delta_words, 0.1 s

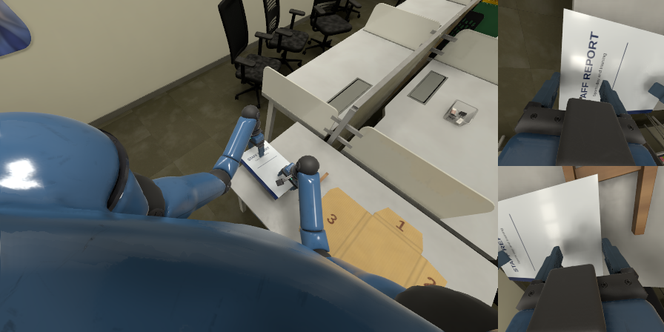R 181 739 310, -12 98 16, 63 20 -75, 78. L 37 736 484, 13 98 -16, 62 -21 -75, 78. Base. Camera 808, 0 88 47, 100 0 0

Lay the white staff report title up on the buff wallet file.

R left 55 up 3 near 4 tipaway 1 cw 14 tipleft 1 close 2 L left 6 up 1 away 16 tipnear 1 cw 13 close 2 B500500500
